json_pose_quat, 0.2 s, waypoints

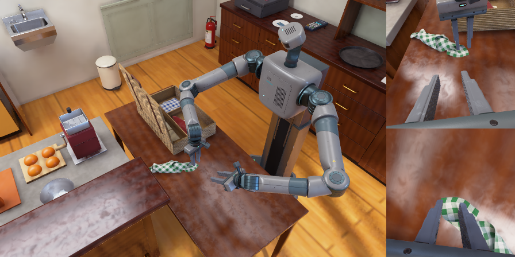R 621 -76 57, -1 2 -100, 98 19 0, 30. L 636 136 166, 14 -77 -62, -98 -18 0, 41. Base. Camera 1211 782 1403, -39 -58 -71, -82 57 -1
{"right": {"position": [0.621, -0.076, 0.057], "rotation": [0.011, -0.635, -0.772, -0.007], "gripper": 0.030}, "left": {"position": [0.636, 0.136, 0.166], "rotation": [0.280, 0.690, -0.576, 0.337], "gripper": 0.041}, "base": [0.000, 0.000, 0.000]}

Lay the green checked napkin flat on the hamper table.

{"right": {"position": [0.624, -0.074, 0.040], "rotation": [0.003, -0.580, -0.814, 0.002], "gripper": 0.028}, "left": {"position": [0.636, 0.136, 0.167]}}
